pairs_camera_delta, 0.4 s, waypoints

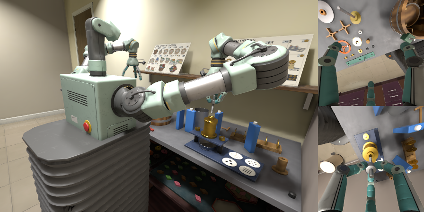R 254 -28 675, 0 96 29, 100 2 -6, 20, tips 0 -18 146, 15 9 146, -16 9 145. L -205 -224 1142, -4 96 28, 80 20 -57, 142, tips 0 82 147, 71 -41 147, -71 -41 147. Base. Camera 1213, 4 -96 -28

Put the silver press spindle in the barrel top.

R: position x=+2 y=+7 z=+3 rotation rx=+0.4 ry=+0.2 rz=-0.5 grip=-15 thumb thumb_x=+0 thumb_y=+15 thumb_z=-7 index index_x=-19 index_y=-12 index_z=-11 middle middle_x=+18 middle_y=-10 middle_z=-11 | L: position x=+0 y=+0 z=+0 | base forward=+0 left=+0 turn_left=+0.0
